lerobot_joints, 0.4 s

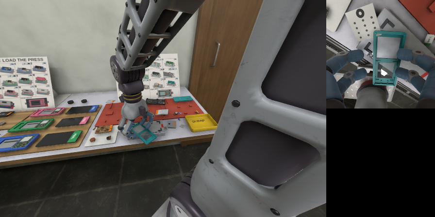R joints 1 -7 134 0 53 80, 627 -4 37, 0 0 -100, 15 -99 0, 51, tips 18 -34 133, 18 33 133, -18 33 133, -18 -33 133. Torso joints 157. Base. Head -41 34. Camera 313 132 368, 63 -54 -56, -66 -76 0
{"j1.pos": 0.9, "j2.pos": -7.3, "j3.pos": 134.3, "j4.pos": 0.2, "j5.pos": 52.9, "j6.pos": 80.0, "grip.pos": 40, "thumb_x.pos": 18.3, "thumb_y.pos": -33.6, "thumb_z.pos": 132.9, "index_x.pos": 18.4, "index_y.pos": 33.5, "index_z.pos": 132.8, "middle_x.pos": -18.4, "middle_y.pos": 33.2, "middle_z.pos": 132.6, "ring_x.pos": -18.4, "ring_y.pos": -33.0, "ring_z.pos": 132.6, "t1.pos": 157.1, "forward.pos": 0.0, "left.pos": 0.0, "turn_left.pos": 0.0, "pan.pos": -40.9, "tilt.pos": 33.9}

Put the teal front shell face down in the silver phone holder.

{"j1.pos": 3.4, "j2.pos": -9.4, "j3.pos": 136.3, "j4.pos": -0.2, "j5.pos": 53.3, "j6.pos": 82.4, "grip.pos": 40, "thumb_x.pos": 18.3, "thumb_y.pos": -34.0, "thumb_z.pos": 132.8, "index_x.pos": 18.4, "index_y.pos": 33.5, "index_z.pos": 132.4, "middle_x.pos": -18.4, "middle_y.pos": 33.5, "middle_z.pos": 132.7, "ring_x.pos": -18.4, "ring_y.pos": -33.3, "ring_z.pos": 132.7, "t1.pos": 157.1, "forward.pos": -0.1, "left.pos": 0.0, "turn_left.pos": 0.0, "pan.pos": -40.9, "tilt.pos": 34.0}
